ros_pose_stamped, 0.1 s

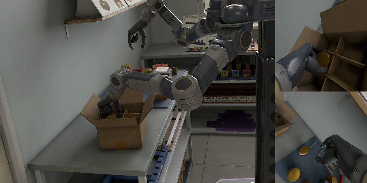R 498 -250 313, 0 0 -100, 99 15 0, 22, tips 15 21 124, 15 73 125, 6 44 74, -10 40 66, -22 39 59. L 592 145 88, 0 0 -100, -74 67 0, 37, tips 16 -14 125, 16 -88 126, 6 -45 62, -10 -43 56, -22 -42 51. Base. Camera 297 1455 668, 12 -94 -33, -99 -9 -11
right_pose: {position: {x: 0.4977, y: -0.2505, z: 0.3132}, orientation: {x: 0.653, y: 0.757, z: -0.001, w: 0.001}}
right_gripper: {position: 0.0220}
right_thumb: {thumb_x: 0.0150, thumb_y: 0.0213, thumb_z: 0.1241}
right_index: {index_x: 0.0151, index_y: 0.0731, index_z: 0.1254}
right_middle: {middle_x: 0.0063, middle_y: 0.0435, middle_z: 0.0741}
right_ring: {ring_x: -0.0099, ring_y: 0.0402, ring_z: 0.0662}
right_little: {little_x: -0.0217, little_y: 0.0393, little_z: 0.0594}
left_pose: {position: {x: 0.5916, y: 0.1452, z: 0.0882}, orientation: {x: 0.405, y: -0.914, z: -0.002, w: 0.001}}
left_gripper: {position: 0.0369}
left_thumb: {thumb_x: 0.0163, thumb_y: -0.0142, thumb_z: 0.1247}
left_index: {index_x: 0.0164, index_y: -0.0876, index_z: 0.1261}
left_middle: {middle_x: 0.0062, middle_y: -0.0447, middle_z: 0.0625}
left_ring: {ring_x: -0.0099, ring_y: -0.0430, ring_z: 0.0558}
left_little: {little_x: -0.0217, little_y: -0.0422, little_z: 0.0506}
base: {forward: 0.0000, left: 0.0000, turn_left: 0.000}

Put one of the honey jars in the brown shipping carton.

right_pose: {position: {x: 0.4976, y: -0.2504, z: 0.3133}, orientation: {x: 0.654, y: 0.757, z: -0.001, w: 0.002}}
right_gripper: {position: 0.0224}
right_thumb: {thumb_x: 0.0150, thumb_y: 0.0212, thumb_z: 0.1241}
right_index: {index_x: 0.0145, index_y: 0.0736, index_z: 0.1254}
right_middle: {middle_x: 0.0063, middle_y: 0.0435, middle_z: 0.0742}
right_ring: {ring_x: -0.0099, ring_y: 0.0402, ring_z: 0.0664}
right_little: {little_x: -0.0215, little_y: 0.0393, little_z: 0.0594}
left_pose: {position: {x: 0.5913, y: 0.1449, z: 0.0895}, orientation: {x: 0.405, y: -0.914, z: -0.001, w: 0.001}}
left_gripper: {position: 0.0389}
left_thumb: {thumb_x: 0.0163, thumb_y: -0.0122, thumb_z: 0.1247}
left_index: {index_x: 0.0164, index_y: -0.0896, index_z: 0.1261}
left_middle: {middle_x: 0.0061, middle_y: -0.0446, middle_z: 0.0629}
left_ring: {ring_x: -0.0100, ring_y: -0.0432, ring_z: 0.0559}
left_little: {little_x: -0.0214, little_y: -0.0423, little_z: 0.0505}
base: {forward: -0.0001, left: -0.0001, turn_left: 0.000}
